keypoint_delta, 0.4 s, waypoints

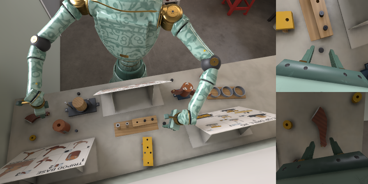R -560 917 275, -28 95 -12, -39 0 92, 50. L 210 916 224, -36 93 11, 30 1 95, 50. Base. Camera 966, 4 91 42, 100 -4 0

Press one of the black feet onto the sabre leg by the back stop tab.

R500500500500500499501500500 L501506500 B500500500
